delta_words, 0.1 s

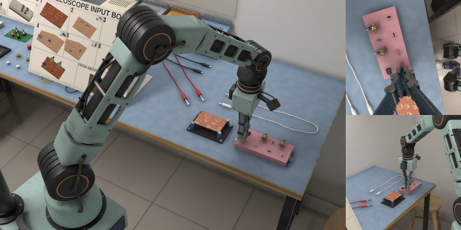R 203 919 880, 1 100 0, -48 1 -87, 3. Base. Camera 1752, 0 69 72, 100 1 0

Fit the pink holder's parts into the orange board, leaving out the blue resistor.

R left 18 up 17 away 16 tipaway 0 close 3 B500500500
